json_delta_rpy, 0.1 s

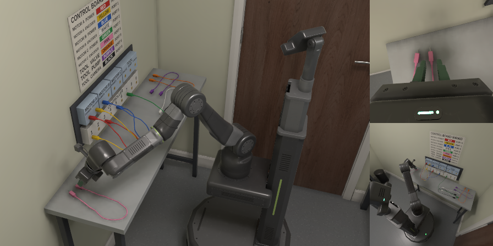R 599 441 55, 51 -9 -86, -18 -98 0, 25. Base. Camera -84 1382 1177, 22 -77 -60, -96 -29 1

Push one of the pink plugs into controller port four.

{"arm": {"position": {"x": 6.5, "y": -0.4, "z": -10.0}, "rotation": {"roll": -0.2, "pitch": -0.1, "yaw": 0.2}}}
